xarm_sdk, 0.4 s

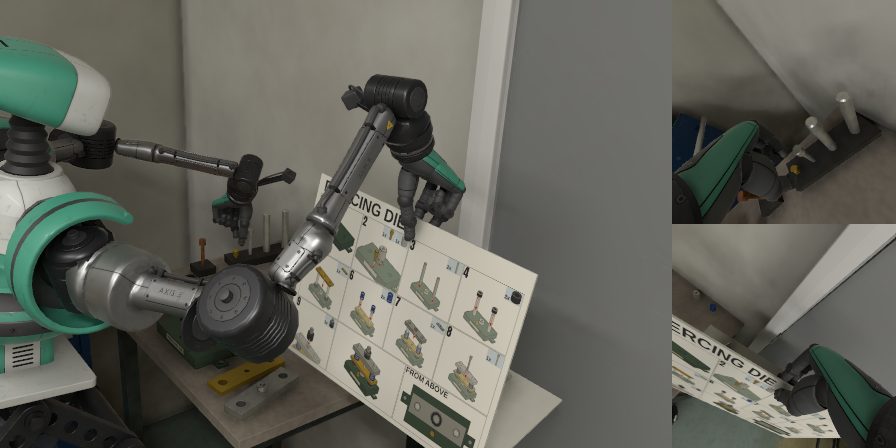R 443 -439 403, -18 -1 -98, 98 2 -18, 0, tips 15 39 124, 24 50 126, 4 51 124, -10 43 56, -22 42 51. L 569 281 71, 0 0 -100, -18 -98 0, 13, tips 15 -27 124, 15 -66 125, 6 -44 75, -10 -40 66, -21 -39 60. Base. Camera -303 -1242 907, 55 73 -42, 81 -59 4
right.set_servo_cartesian([443.3, -439.0, 403.0, -169.5, 0.4, 91.2])
right.set_gripper_position(0)
right.move_thumb(14.6, 38.8, 123.8)
right.move_index(23.5, 49.7, 125.5)
right.move_middle(4.4, 51.3, 124.3)
right.move_ring(-10.2, 42.8, 56.1)
right.move_little(-21.9, 41.8, 50.7)
left.set_servo_cartesian([568.6, 280.8, 70.6, -179.8, 0.0, -10.1])
left.set_gripper_position(115)
left.move_thumb(14.8, -26.9, 124.2)
left.move_index(15.2, -66.1, 125.2)
left.move_middle(6.3, -43.8, 74.6)
left.move_ring(-9.9, -40.3, 66.1)
left.move_little(-21.4, -39.2, 59.7)
base.move(0.0, 0.0, 0.0)

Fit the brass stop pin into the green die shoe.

right.set_servo_cartesian([442.9, -438.6, 404.8, -169.4, 0.4, 91.2])
right.move_thumb(24.0, 76.8, 101.9)
right.move_index(16.5, 25.6, 112.5)
right.move_middle(5.1, 37.1, 116.1)
right.move_ring(-10.6, 42.3, 55.9)
right.move_little(-21.3, 41.0, 51.4)
left.set_servo_cartesian([562.8, 283.1, 47.3, -180.3, 0.0, -9.6])
left.set_gripper_position(63)
left.move_thumb(14.8, -31.9, 124.2)
left.move_index(15.2, -62.1, 125.2)
left.move_middle(6.2, -43.7, 74.6)
left.move_ring(-9.9, -40.2, 66.6)
left.move_little(-21.1, -39.2, 59.7)
